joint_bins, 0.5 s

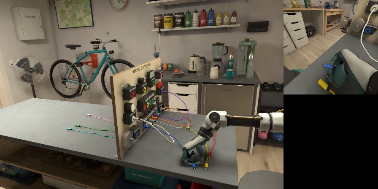R joints -10 57 109 91 -59 -13, 364 -305 -4, -23 43 -87, 88 48 0, 3, tips 18 33 106, 19 57 108, 7 44 75, -10 40 66, -21 39 59. Torso joints 359. Base. Camera 119 424 560, 54 -79 -29, -84 -55 -5

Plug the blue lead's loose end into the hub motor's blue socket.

128 128 128 128 128 128 0 128 132 128 129 124 127 128 128 125 128 128 124 129 129 125 128 128 128 128
